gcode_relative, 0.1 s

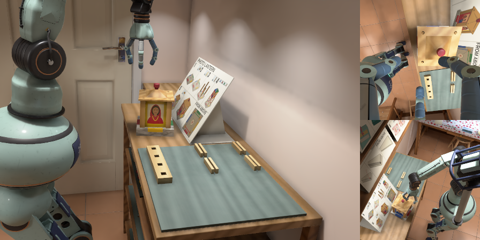R 316 206 284, 1 0 -100, 77 -64 1, 78, tips 0 -48 147, 40 23 147, -40 23 147. Base. Camera 127 -1054 533, 26 90 -35, 97 -25 6

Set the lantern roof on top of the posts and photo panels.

G91 G1 X-10.1 Y-0.4 Z6.2 A0.0 B0.0 C0.0 S89.0
